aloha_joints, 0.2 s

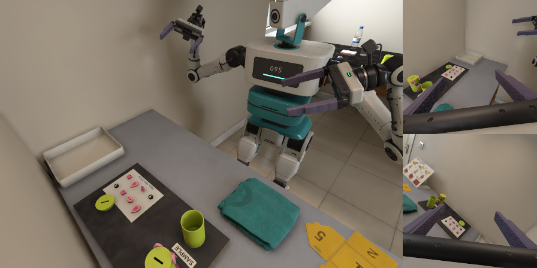R joints 3 58 83 134 -74 93 -12, 314 -386 476, 93 32 -15, 36 -85 39, 128. L joints 44 50 4 131 -76 79 10, 391 135 409, 41 -85 -34, -86 -48 16, 128. Torso joints 323. Base. Camera 975 283 715, -59 -51 -62, -62 78 -5
[0.763, 0.868, 0.075, 2.278, -1.323, 1.380, 0.170, 1.00, 0.052, 1.010, 1.448, 2.343, -1.290, 1.618, -0.214, 1.00, 0.323, 0.000, 0.000, 0.000]

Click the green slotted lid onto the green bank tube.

[0.763, 0.868, 0.075, 2.277, -1.323, 1.380, 0.170, 1.00, 0.052, 1.011, 1.447, 2.343, -1.289, 1.618, -0.213, 1.00, 0.323, 0.007, 0.000, -0.010]
